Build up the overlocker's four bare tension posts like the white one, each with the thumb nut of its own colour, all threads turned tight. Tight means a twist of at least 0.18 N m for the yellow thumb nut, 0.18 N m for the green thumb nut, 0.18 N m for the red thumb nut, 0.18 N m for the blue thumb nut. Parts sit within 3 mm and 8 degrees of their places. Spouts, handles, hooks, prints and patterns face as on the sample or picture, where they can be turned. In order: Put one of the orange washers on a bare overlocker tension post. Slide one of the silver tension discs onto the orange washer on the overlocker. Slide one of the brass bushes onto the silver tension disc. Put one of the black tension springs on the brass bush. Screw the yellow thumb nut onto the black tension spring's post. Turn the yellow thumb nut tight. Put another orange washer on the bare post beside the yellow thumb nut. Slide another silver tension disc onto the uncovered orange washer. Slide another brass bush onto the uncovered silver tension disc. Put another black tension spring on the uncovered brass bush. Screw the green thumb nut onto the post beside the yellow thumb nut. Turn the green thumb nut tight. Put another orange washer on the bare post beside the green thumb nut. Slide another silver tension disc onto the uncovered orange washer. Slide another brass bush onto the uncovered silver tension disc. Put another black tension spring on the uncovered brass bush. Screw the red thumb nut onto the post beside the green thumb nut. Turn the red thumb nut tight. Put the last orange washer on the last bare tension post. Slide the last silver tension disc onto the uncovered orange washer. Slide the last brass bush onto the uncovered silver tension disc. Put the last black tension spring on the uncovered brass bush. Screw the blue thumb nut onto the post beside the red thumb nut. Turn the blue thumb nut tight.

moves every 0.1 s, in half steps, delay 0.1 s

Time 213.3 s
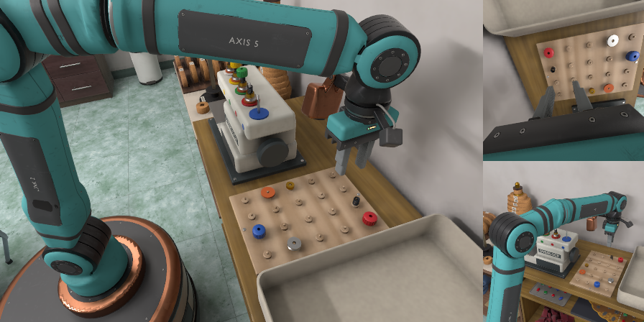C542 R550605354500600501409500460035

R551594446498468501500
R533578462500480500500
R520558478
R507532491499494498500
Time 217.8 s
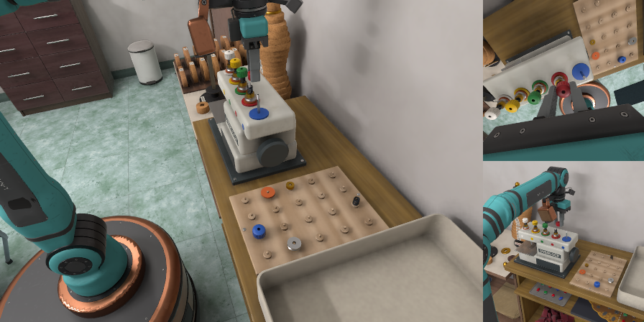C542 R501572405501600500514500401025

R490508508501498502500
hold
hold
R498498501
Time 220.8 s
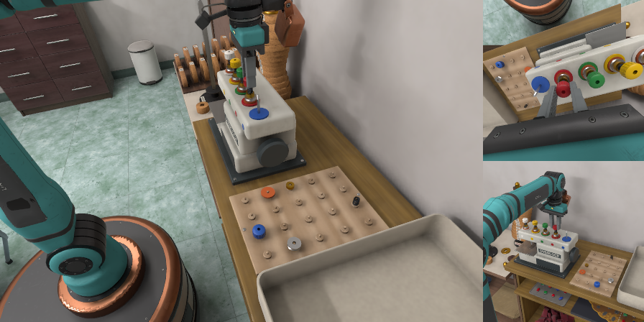C542 R500576406500600500498500600025

R500500500500652500500
R500500500500652500500
R498500501500652500500
R498500501500652500500
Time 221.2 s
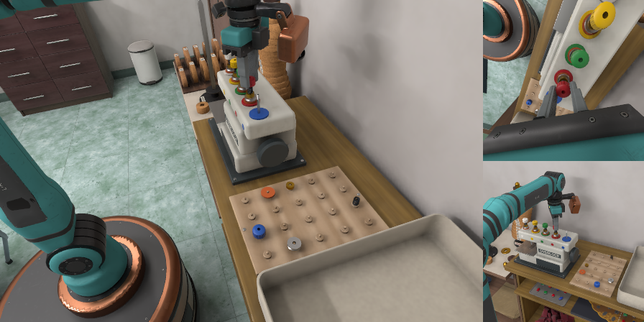C542 R500576406500600500573500569025

R498500501500652500500
R498500501500652500500
R498500501500652500500
R500500500500652500500
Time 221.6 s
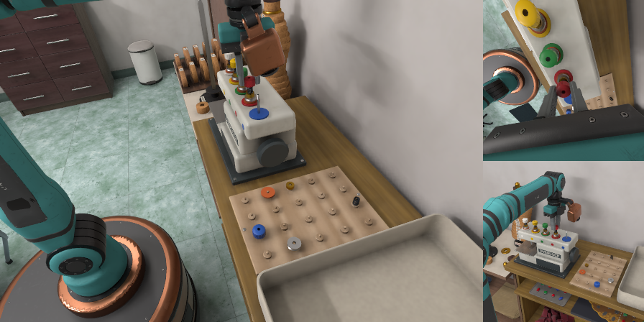C542 R500576407500600500600500492025

R500500500500652500500
R498500501500632500500
R498500501500598500500
R498500501500562500510
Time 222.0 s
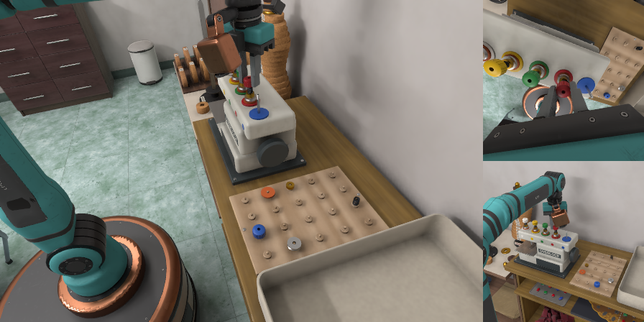C542 R500576406500600500564500423025

R498500501500532500509
hold
R497498499
R497496499500494500500
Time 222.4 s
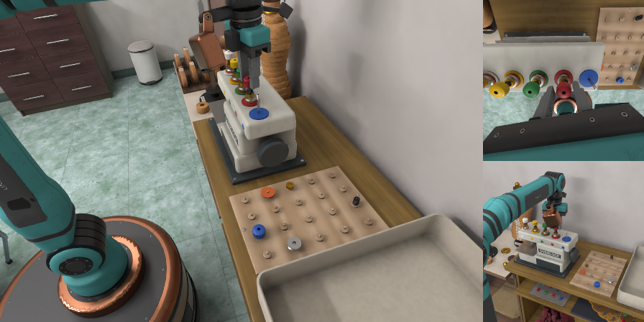C542 R500577407500600500548500412034

R497494499500478500500
R497494499500448500500
R497496499500410500500
R497498499500378500500
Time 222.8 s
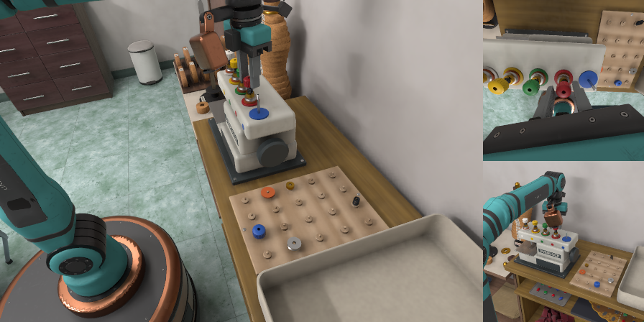C542 R500576407500600500562500422034

R497498499502362499500
R497498499502354499500
R497498499500352500500
R498498501499352498500
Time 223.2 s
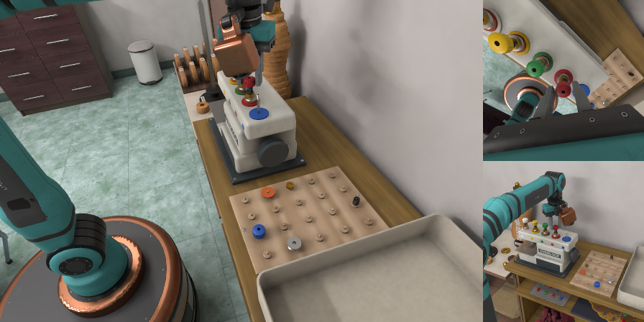C542 R500576406500600500599501485034

R498498501499352498500
R498496501500352500500
R497496499500352500500
R497498499500352500500
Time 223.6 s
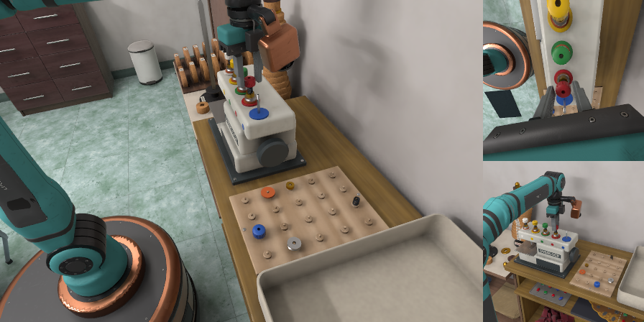C542 R500576407500600500578501563034

R497498499502352499500
R497498499502350499500
R497498499502350499500
R498498501500352500500
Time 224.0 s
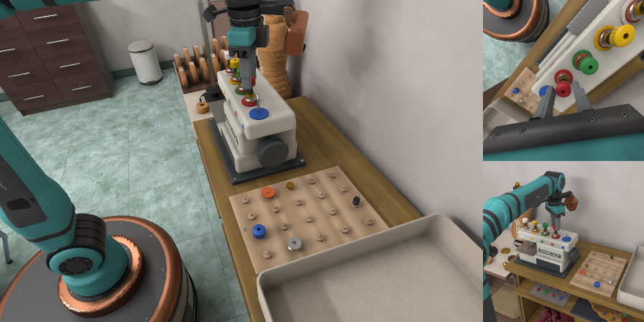C542 R500576406500600500506500600034

R498498501500352500500
R498498501500352500500
R497498499500352500500
R497498499500352500500
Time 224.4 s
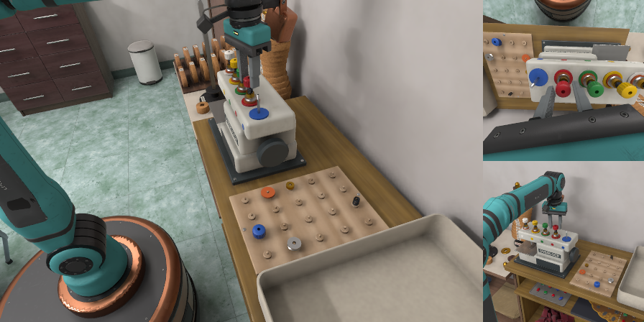C542 R500576407500600500431500572034

R497498499500352500500
R497498499500352500500
R497496499501350502500
R498496501501350502500
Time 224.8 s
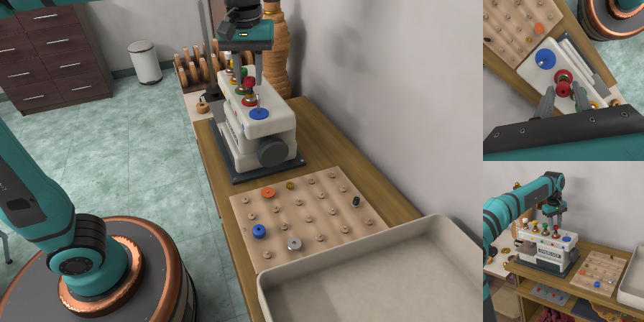C542 R500576406501600500400500498034

R500498500500352500500
R500498500500352500500
R497498499500352500500
R497498499500352500500
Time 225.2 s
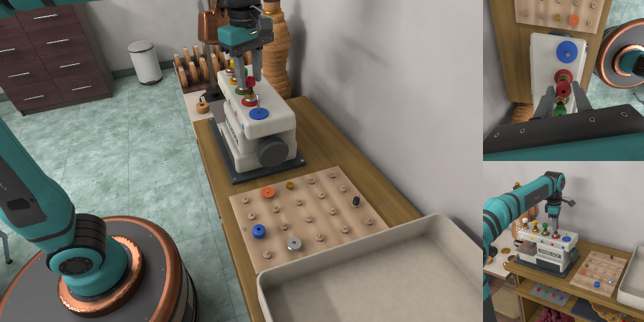C542 R500576407500600500434500425034

R497498499500352500500
R498498501500376500500
R498498501498420501500
hold
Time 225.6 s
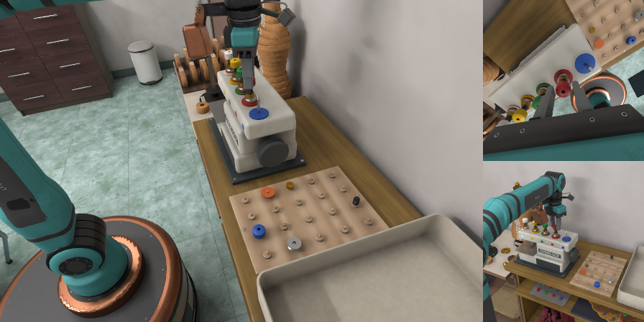C542 R500576406500600501504501400034

hold
R497498499500496500500
hold
hold
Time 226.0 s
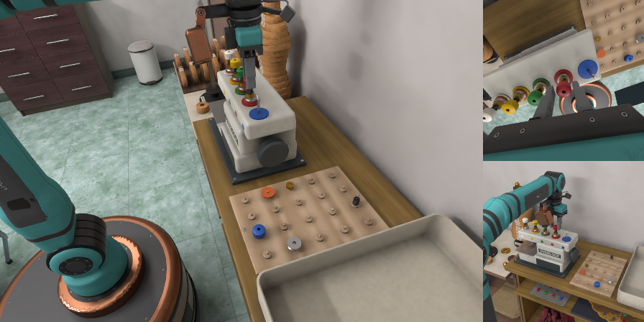C542 R500576407500600500515500401034

hold
R498496501500500500466
hold
hold
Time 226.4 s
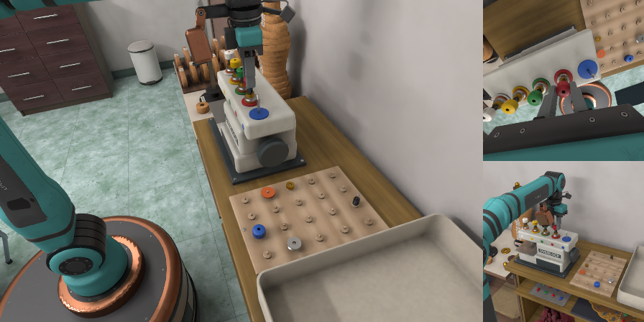C542 R500576406500600500515500401025

hold
R498498501500508500500
R498498501500542500500
R498498501499584498500
R498498501499620498500
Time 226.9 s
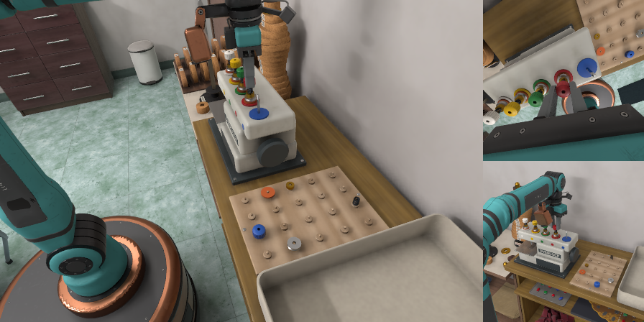C542 R500576406500600500496500400025

R497496499500638500500
R497496499500646500500
R497496499500648500500
R497496499500650500500
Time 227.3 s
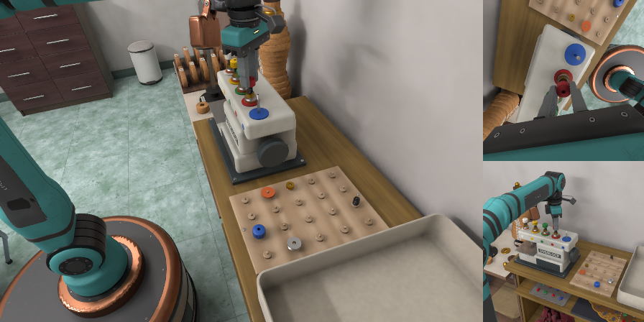C542 R500576407500600500427500432025

R497496499500650500500
R497496499500650500500
R497496499500650500500
R497496499500650500500
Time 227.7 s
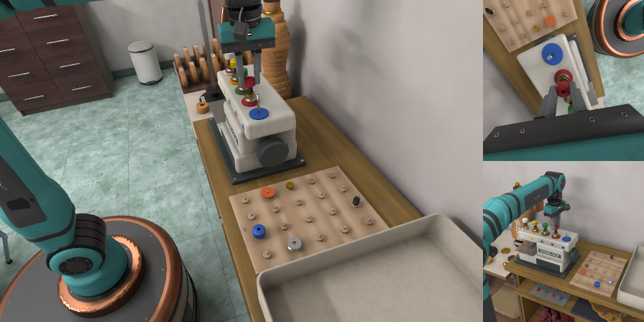C542 R500576407500600500400500509025

R497496499500650500500
R497496499500650500500
R497496499500650500500
R497496499500652500500
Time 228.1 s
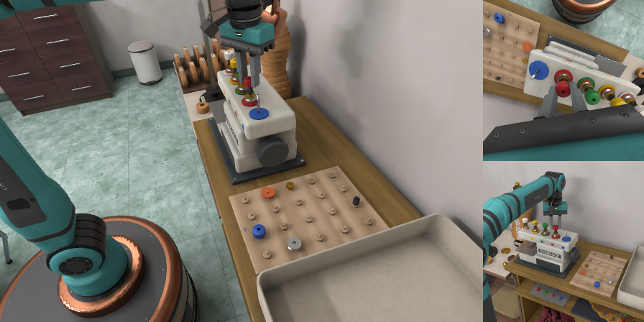C542 R500576407500600500440500580025

R497496499500652500500
R497496499500650500500
R497496499500650500500
R497496499500650500500
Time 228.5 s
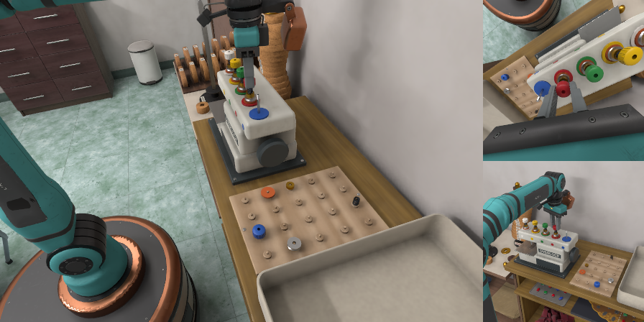C542 R500576406500600500519500598025

R498496501500650500500
R498496501500650500500
R498496501500650500500
R498496501500650500500
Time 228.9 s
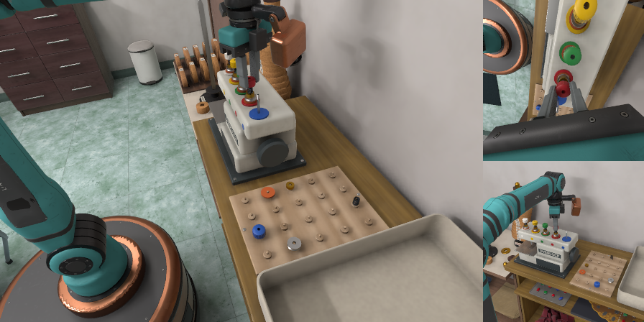C542 R500576406500600500586500552025

R498496501500650500500
R498496501500650500500
R498496501500652500500
R498496501500652500500
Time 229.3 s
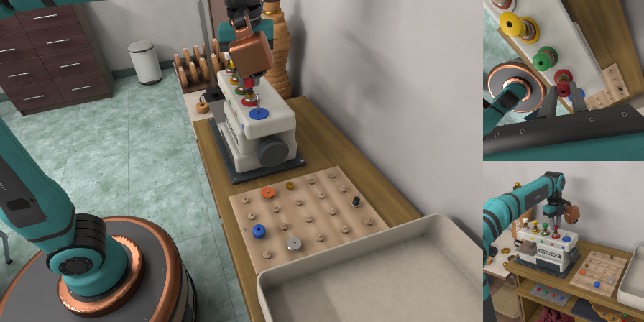C542 R500576406500600500596500471025

R498496501500646500500
R498496501500616500500
R498496501500580500510
R498496501500544500509
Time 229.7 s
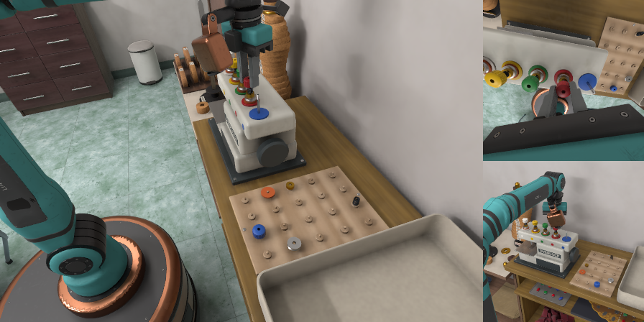C542 R500576407500600500555500417035

R497496499500518500500
R497498499500492500500
R497500499502466499500
R497500499502428499500
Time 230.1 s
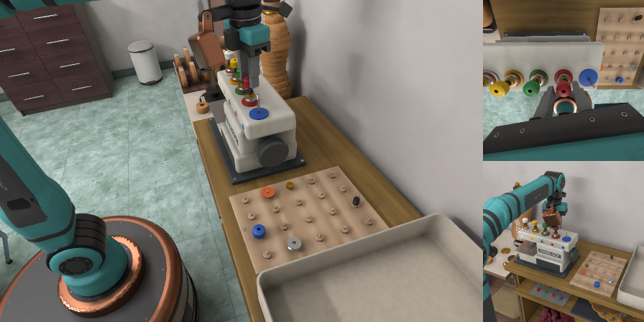C542 R500576407500600500554500416034

R497498499500392500500
R497498499500368500500
R498498501500356500500
R498498501500354500500
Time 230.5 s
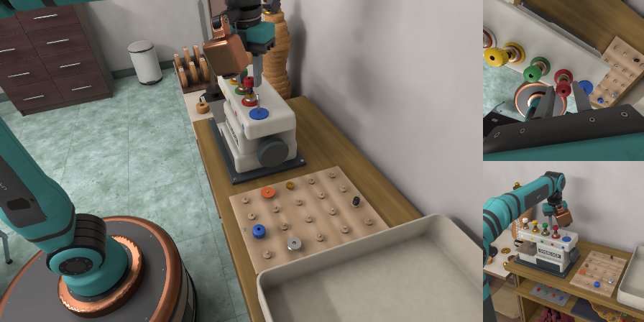C542 R500576406500600500594500465034

R498498501500352500500
R497498499499352498500
R497498499499352498500
R497498499502352499500
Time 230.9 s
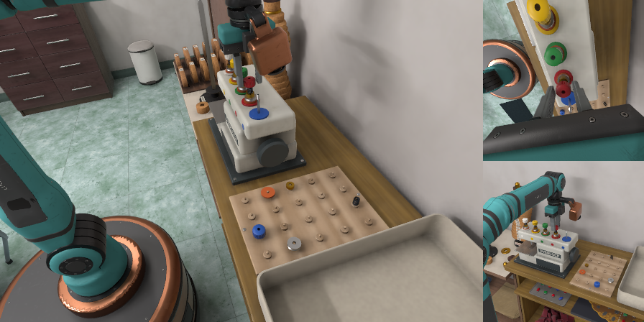C542 R500576406500600500589500545034

R498498501500352500500
R498498501500350500500
R498498501500350500500
R497496499502350499500
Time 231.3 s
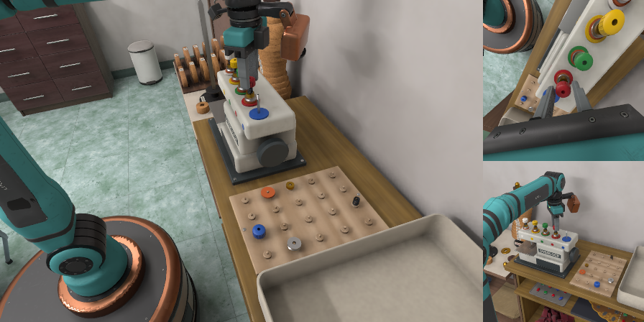C542 R500576407500600499527501596034

R497498499502352499500
R497498499502352499500
R497498499500352500500
R497498499500352500500
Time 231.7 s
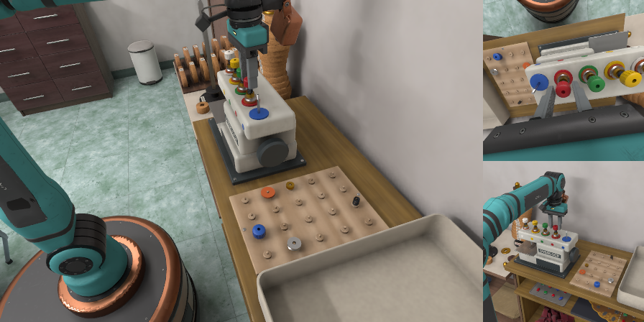C542 R500576407500600500447500585034

R497498499500352500500
R497498499500352500500
R500496500500352500500
R500496500500352500500
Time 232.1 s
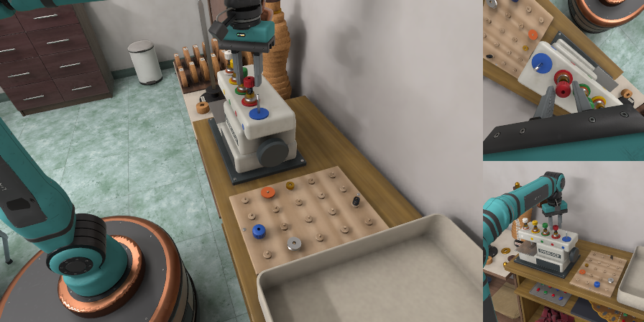C542 R500576406500600500402500519034

R500498500500352500500
R497498499500350500500
R497498499500350500500
R497498499500352500500
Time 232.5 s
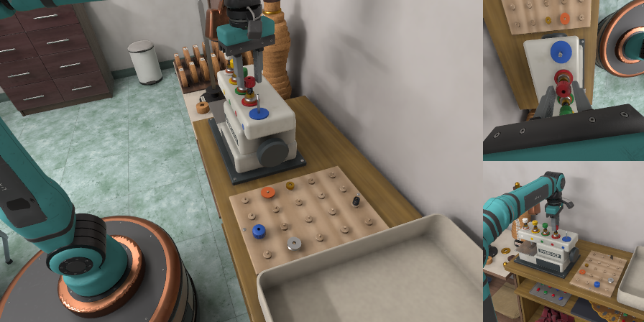C542 R500576406501600500420501440034

R498498501498352501500
R498498501498352501500
R498498501498358501500
R497498499500398500500
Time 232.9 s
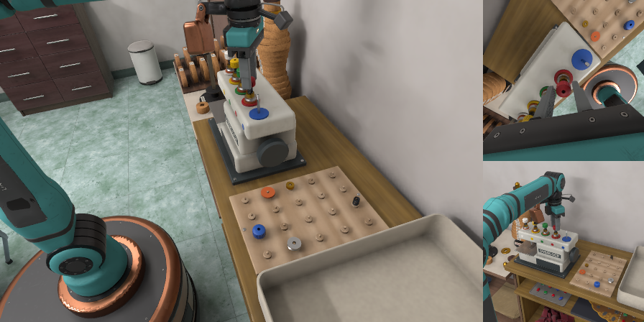C542 R500576407500600500489500401034

R497498499500442500500
hold
hold
hold
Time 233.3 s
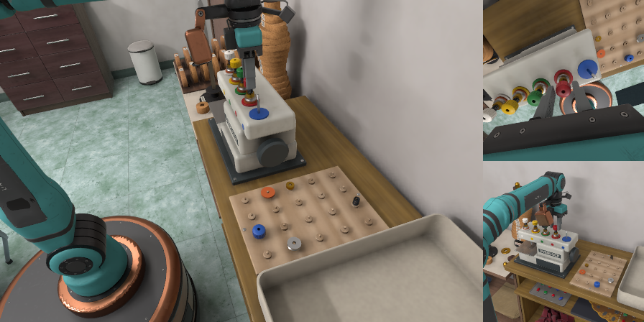C542 R500576406500600500515500401034

hold
hold
R498498501500500500466
hold
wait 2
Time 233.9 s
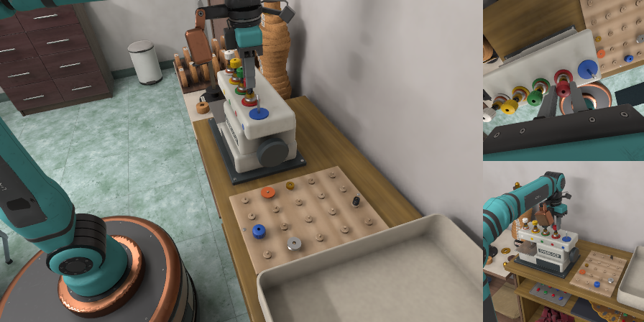C542 R500576406500600500515500401024

R498498501500522500500
R498498501500564500500
R498498501500604500500
R498498501500630500500
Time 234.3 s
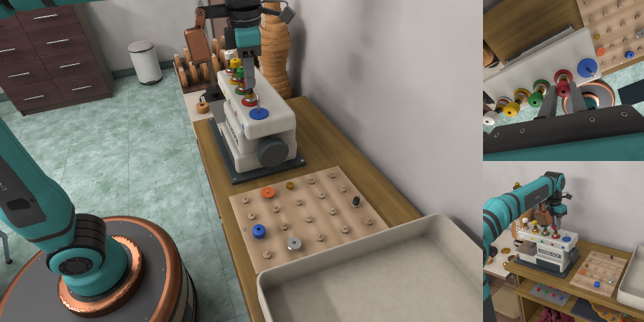C542 R500576406500600500496500400024

R497498499500642500500
R497498499500648500500
R497498499500650500500
R497496499500650500500
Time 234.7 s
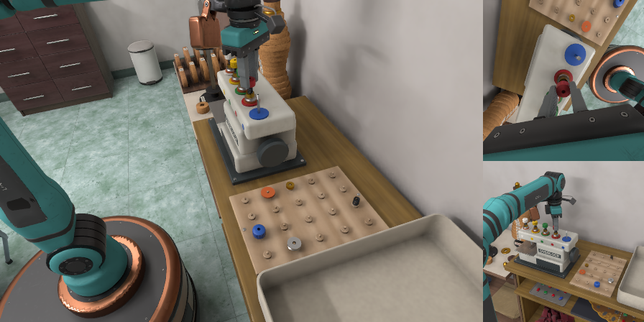C542 R500576407500600500427500432024

R497496499500650500500
R497496499500650500500
R497496499500650500500
R497496499500650500500
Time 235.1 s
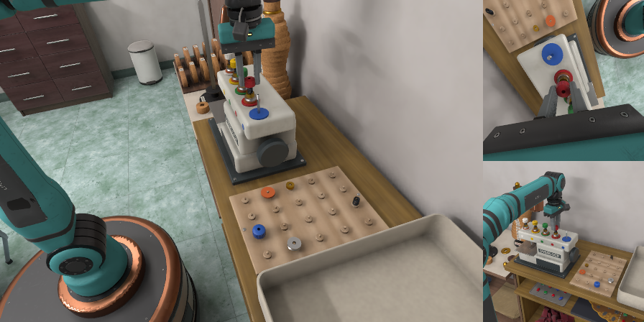C542 R500577407500600500400500509024

R497496499500650500500
R497496499500650500500
R497496499500650500500
R497496499500652500500
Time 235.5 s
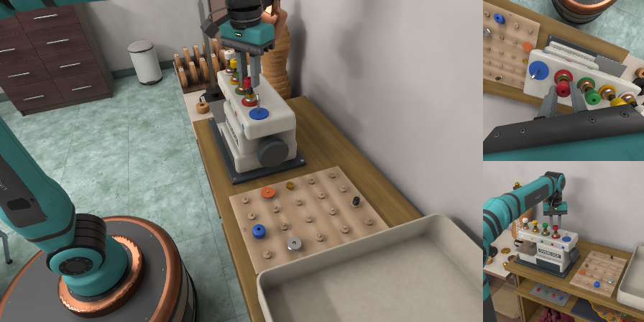C542 R500577407500600500440500580024

R497496499500652500500
R497496499500650500500
R497496499500650500500
R497496499500650500500
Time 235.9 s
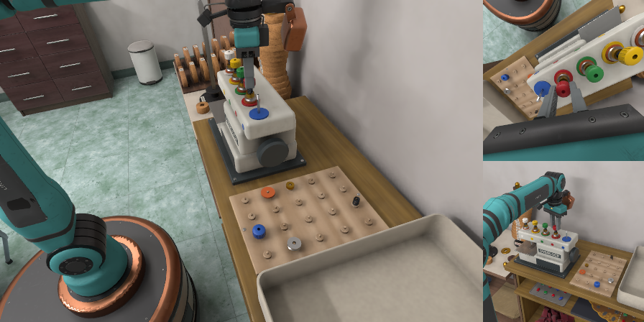C542 R500577406500600500519500598024

R498496501500650500500
R498496501500650500500
R498496501500650500500
R498496501500650500500
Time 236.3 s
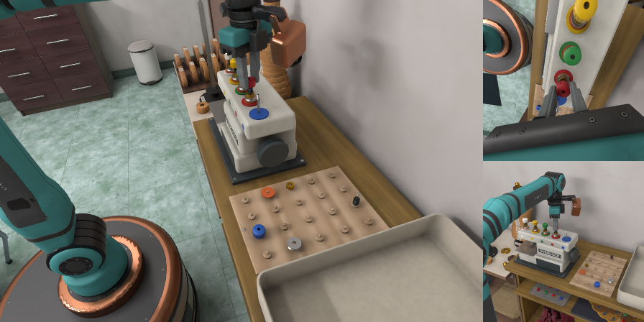C542 R500577406500600500586500552024

R498496501500650500500
R498496501500650500500
R498496501500652500500
R498496501500652500500
